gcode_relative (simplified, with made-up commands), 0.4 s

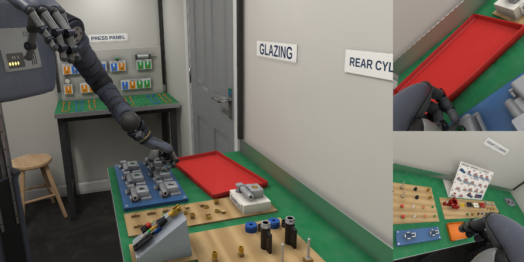R 460 -217 511, 0 0 -100, 100 0 0, 96, tips 15 -12 123, 21 106 124, 4 106 125, -13 107 122, -28 104 102. L 338 363 40, 2 1 -100, -74 -67 -2, 10, tips 17 -28 107, 18 -63 108, 6 -44 73, -10 -40 64, -21 -39 58. Base. Camera 1046 -774 566, -43 86 -27, 90 44 -3

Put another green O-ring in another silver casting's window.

T2 G91 G1 X-1.9 Y-1.5 Z1.1 A-0.2 B0.7 C0.0 S15.5
T2 M100 (thumb) 1.0 -1.2 0.6
T2 M100 (middle) 0.1 0.1 1.7
